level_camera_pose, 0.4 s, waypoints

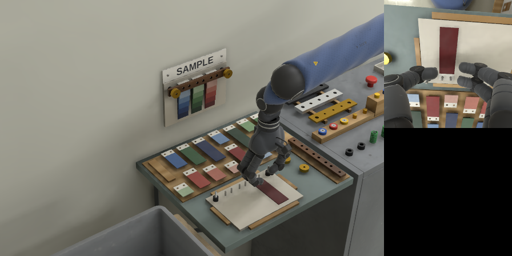R 205 1178 1433, 0 100 0, -81 0 -58, 38, tips 0 -31 159, 15 29 160, -15 30 160. Base. Camera 1225, 0 57 82, 100 0 0
R551795608500600500419500442038t500500500i500500500m500500500 B500500500

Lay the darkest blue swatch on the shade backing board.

R526792637500600500419500442038
